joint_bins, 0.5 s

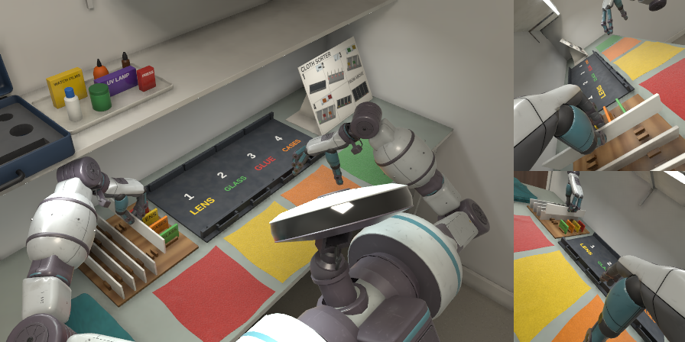R joints 31 63 35 130 82 -93 5, 522 -446 175, 0 -1 -100, 92 39 0, 119, tips 21 -14 152, 30 130 154, 6 130 155. L joints 114 34 -69 82 104 -75 -42, 816 52 123, 0 0 -100, -4 100 0, 0, tips 22 -48 153, 31 -68 154, 6 -69 154. Torso joints 309. Base. Camera -139 540 1131, 53 -57 -63, -72 -70 2

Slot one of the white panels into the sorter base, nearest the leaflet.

128 128 128 128 128 128 128 255 128 128 128 128 128 128 128 128 128 131 108 128 121 120 130 141 0 128 128 128 128 128 128 128 128 128 128 128 128 128
